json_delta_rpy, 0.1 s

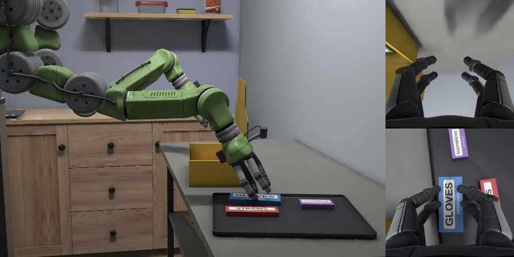R 685 -256 38, 51 -10 -86, -20 -98 0, 30, tips 18 -25 146, 18 22 145, -18 30 146, -18 -27 146. L 598 256 135, 61 -9 -79, 14 99 0, 52, tips 18 34 147, 18 -34 147, -18 -34 147, -18 34 147. Base. Camera 450 -1423 402, 5 98 -18, 100 -5 0

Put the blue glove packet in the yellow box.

{"right": {"position": {"x": 0.3, "y": 1.6, "z": 5.3}, "grip": 0.16, "thumb": {"thumb_x": 0.0, "thumb_y": 2.1, "thumb_z": -1.3}, "index": {"index_x": 0.0, "index_y": -2.7, "index_z": -0.9}, "middle": {"middle_x": 0.0, "middle_y": -2.4, "middle_z": -1.1}, "ring": {"ring_x": 0.0, "ring_y": 2.2, "ring_z": -0.7}}}
